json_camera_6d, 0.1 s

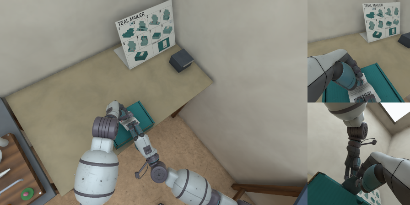R -109 121 848, -49 -63 60, -6 -66 -75, 0, tips 21 51 152, 30 67 154, 6 66 154. L -145 64 882, 35 30 89, 51 74 -45, 3, tips 22 -46 154, 30 -70 155, 6 -69 154. Base. Camera 950, 16 -40 -90
{"right": {"position": [-0.109, 0.121, 0.848], "rotation": [-0.872, 0.401, -0.281, -0.064, -0.662, -0.747], "gripper": 0.000, "thumb": [0.021, 0.051, 0.152], "index": [0.030, 0.067, 0.154], "middle": [0.006, 0.066, 0.154]}, "left": {"position": [-0.145, 0.064, 0.882], "rotation": [0.787, -0.608, -0.102, 0.510, 0.735, -0.447], "gripper": 0.003, "thumb": [0.022, -0.046, 0.154], "index": [0.030, -0.070, 0.155], "middle": [0.006, -0.069, 0.154]}, "base": [0.000, 0.000, 0.000]}

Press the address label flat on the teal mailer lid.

{"right": {"position": [-0.109, 0.121, 0.848], "rotation": [-0.872, 0.402, -0.281, -0.063, -0.661, -0.747], "gripper": 0.000, "thumb": [0.022, 0.063, 0.148], "index": [0.029, 0.057, 0.150], "middle": [0.006, 0.060, 0.152]}, "left": {"position": [-0.146, 0.068, 0.890], "rotation": [0.786, -0.609, -0.102, 0.511, 0.735, -0.446], "gripper": 0.003, "thumb": [0.022, -0.047, 0.153], "index": [0.030, -0.069, 0.155], "middle": [0.006, -0.071, 0.154]}, "base": [0.000, 0.000, 0.000]}
